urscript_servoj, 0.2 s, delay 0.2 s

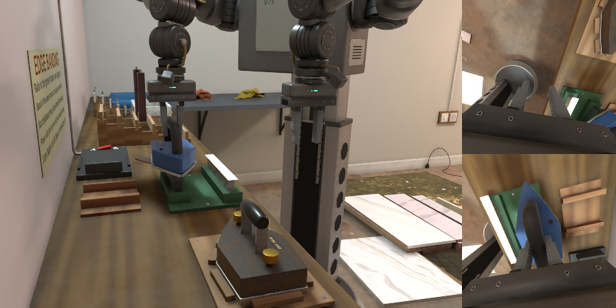R joints 102 10 -115 98 -65 9 -57, 511 -94 165, 0 0 -100, 81 -59 0, 25. L joints 107 29 -120 132 -64 -2 63, 397 209 172, 0 0 -100, 81 -58 0, 38. Torso joints 767. Camera 1179 590 367, -77 -58 -26, -60 80 1
servoj([1.7881, 0.1832, -2.0137, 1.7155, -1.1421, 0.1517, -0.9955]) # right
rq_move(198) # right
servoj([1.8736, 0.5033, -2.0957, 2.2994, -1.1168, -0.0410, 1.0922]) # left
rq_move(166) # left
set_torso([0.767])

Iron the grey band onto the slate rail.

servoj([1.7641, 0.1785, -2.0266, 1.7042, -1.1286, 0.1312, -1.0017]) # right
rq_move(255) # right
servoj([1.8741, 0.5038, -2.0957, 2.3023, -1.1170, -0.0422, 1.0943]) # left
